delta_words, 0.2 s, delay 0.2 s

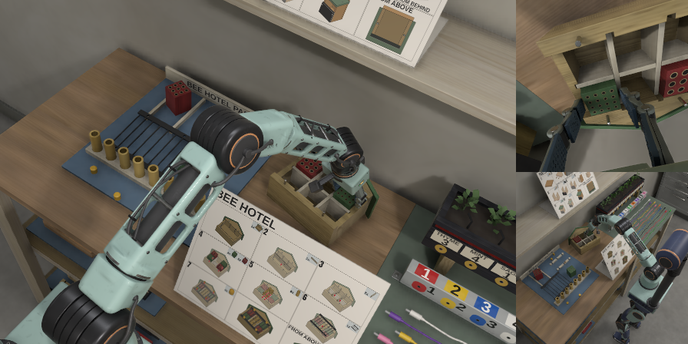R 337 1100 836, 28 92 28, -70 0 71, 64. Base. Camera 1201, 7 78 63, 100 -9 0

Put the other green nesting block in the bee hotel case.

R left 21 up 30 away 5 tipnear 1 tipleft 1 B500500500
